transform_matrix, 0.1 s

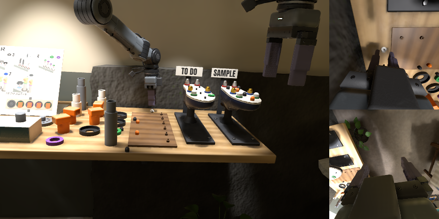R 525 -101 286, 0 0 -100, 0 -100 0, 94. L 293 540 52, 7 -2 -100, -19 -98 0, 27. Base. Camera 239 -600 345, 10 96 -27, 99 -8 6
right matrix: 1.000 0.000 0.000 0.525 0.000 -1.000 0.000 -0.101 0.000 0.000 -1.000 0.286; gripper: 0.094
left matrix: 0.980 -0.188 0.071 0.293 -0.188 -0.982 -0.016 0.540 0.073 0.003 -0.997 0.052; gripper: 0.027
base: 0.000 0.000 0.000

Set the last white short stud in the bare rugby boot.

left matrix: 0.979 -0.189 0.071 0.293 -0.188 -0.982 -0.017 0.540 0.073 0.003 -0.997 0.041
